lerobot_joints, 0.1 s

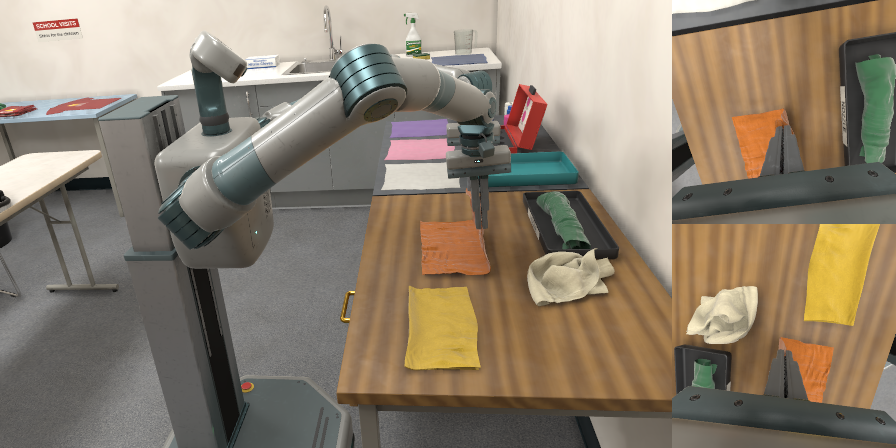R joints 126 9 -126 88 -54 65 -30, 638 -24 955, 7 0 -100, -100 0 -7, 2. L joints 110 39 -102 94 105 -89 -37, 639 235 941, 0 0 -100, 100 0 0, 2. Torso joints 573. Base. Camera 519 -1170 1497, -16 89 -42, 99 14 -9
{"right_j1.pos": 126.3, "right_j2.pos": 9.3, "right_j3.pos": -126.4, "right_j4.pos": 88.2, "right_j5.pos": -53.9, "right_j6.pos": 65.4, "right_j7.pos": -29.8, "right_grip.pos": 2, "left_j1.pos": 109.6, "left_j2.pos": 39.0, "left_j3.pos": -102.5, "left_j4.pos": 94.0, "left_j5.pos": 104.6, "left_j6.pos": -89.0, "left_j7.pos": -36.7, "left_grip.pos": 2, "t1.pos": 572.6, "forward.pos": 0.0, "left.pos": 0.0, "turn_left.pos": 0.0}

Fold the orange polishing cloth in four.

{"right_j1.pos": 128.4, "right_j2.pos": 9.5, "right_j3.pos": -128.3, "right_j4.pos": 96.6, "right_j5.pos": -59.1, "right_j6.pos": 58.6, "right_j7.pos": -22.4, "right_grip.pos": 0, "left_j1.pos": 108.9, "left_j2.pos": 40.6, "left_j3.pos": -102.6, "left_j4.pos": 98.3, "left_j5.pos": 103.8, "left_j6.pos": -87.8, "left_j7.pos": -34.1, "left_grip.pos": 2, "t1.pos": 573.0, "forward.pos": 0.0, "left.pos": -0.1, "turn_left.pos": 0.0}
